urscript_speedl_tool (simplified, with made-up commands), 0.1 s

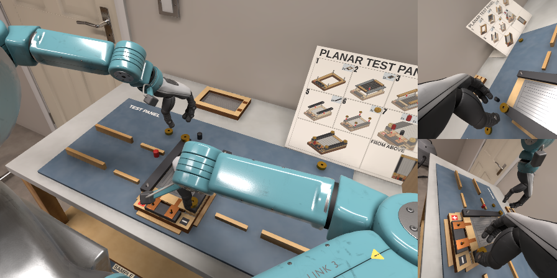R -50 524 398, 0 100 0, -19 0 98, 33, tips 15 22 124, 24 70 126, 6 70 125. L -79 487 619, 0 100 0, -78 0 -63, 33, tips 15 -23 125, 24 -70 125, 7 -71 125. Base. Camera 614, 0 67 74, 100 0 0

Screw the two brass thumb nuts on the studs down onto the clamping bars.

right: speedl(in_tool([0.000, 0.001, -0.006, 0.00, 0.00, 0.00]), a=5)
right: rq_move(168)
right: set_thumb([0.000, 0.000, 0.000])
right: set_index([0.000, 0.000, 0.000])
right: set_middle([0.000, 0.000, 0.000])
left: speedl(in_tool([0.000, 0.000, 0.000, 0.00, 0.00, 0.00]), a=5)
left: rq_move(167)
left: set_thumb([0.000, 0.000, 0.000])
left: set_index([0.000, 0.000, 0.000])
left: set_middle([0.000, 0.000, 0.000])
set_base([0.000, 0.000, 0.00])
